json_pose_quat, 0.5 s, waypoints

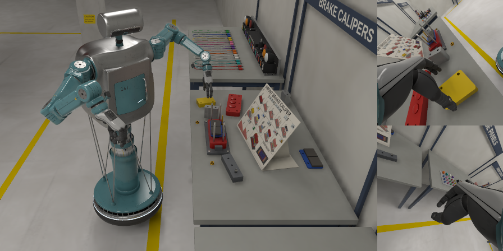R 584 -393 316, 0 0 -100, 98 18 0, 9, tips 15 30 124, 15 64 126, 6 43 74. L 225 520 85, -1 0 -100, -85 52 0, 92, tips 15 7 125, 24 -100 126, 6 -100 125. Base. Camera 1532 -984 1074, -59 61 -53, 71 70 1
{"right": {"position": [0.584, -0.393, 0.316], "rotation": [0.001, -0.641, -0.768, 0.000], "gripper": 0.009, "thumb": [0.015, 0.030, 0.124], "index": [0.015, 0.064, 0.126], "middle": [0.006, 0.043, 0.074]}, "left": {"position": [0.225, 0.520, 0.085], "rotation": [0.003, 0.490, -0.872, -0.001], "gripper": 0.092, "thumb": [0.015, 0.007, 0.125], "index": [0.024, -0.100, 0.126], "middle": [0.006, -0.100, 0.125]}, "base": [0.000, 0.000, 0.000]}

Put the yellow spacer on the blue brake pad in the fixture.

{"right": {"position": [0.584, -0.393, 0.317], "rotation": [0.002, -0.640, -0.768, 0.000], "thumb": [0.015, 0.029, 0.124], "index": [0.015, 0.064, 0.125]}, "left": {"position": [0.224, 0.519, 0.027], "rotation": [-0.003, 0.490, -0.872, -0.002], "middle": [0.006, -0.100, 0.126]}}
